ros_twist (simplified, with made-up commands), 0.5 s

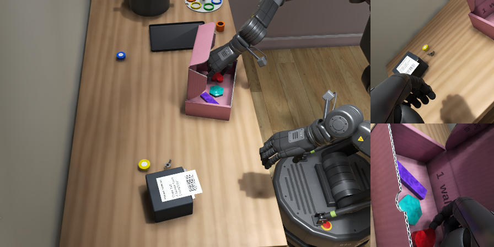R 551 -164 831, 13 -28 -95, 90 43 -1, 25, tips 15 18 124, 16 72 125, 6 45 63, -10 43 56, -22 42 50. L 432 279 945, 0 0 -100, -98 21 0, 60, tips 15 -9 124, 21 -84 125, 4 -84 125, -13 -85 122, -27 -87 109. Base. Camera 739 854 1836, -5 -62 -78, -100 7 0

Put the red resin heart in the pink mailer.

right_twist: {linear: {x: 0.000, y: 0.000, z: -0.014}, angular: {x: 0.00, y: 0.00, z: 0.00}}
right_gripper: {position: 0.011}
right_thumb: {thumb_x: -0.002, thumb_y: -0.014, thumb_z: 0.004}
right_index: {index_x: -0.002, index_y: 0.015, index_z: 0.006}
right_middle: {middle_x: 0.000, middle_y: 0.000, middle_z: 0.000}
right_ring: {ring_x: 0.000, ring_y: 0.000, ring_z: 0.000}
right_little: {little_x: 0.001, little_y: 0.000, little_z: 0.002}
left_twist: {linear: {x: 0.000, y: 0.000, z: 0.000}, angular: {x: 0.00, y: 0.00, z: 0.00}}
left_gripper: {position: 0.061}
left_thumb: {thumb_x: 0.000, thumb_y: 0.000, thumb_z: 0.000}
left_index: {index_x: 0.000, index_y: 0.000, index_z: 0.000}
left_middle: {middle_x: 0.000, middle_y: 0.000, middle_z: 0.000}
left_ring: {ring_x: 0.000, ring_y: 0.000, ring_z: 0.000}
left_little: {little_x: 0.000, little_y: 0.000, little_z: 0.000}
cmd_vel: {linear: {x: 0.000, y: 0.000}, angular: {z: 0.000}}
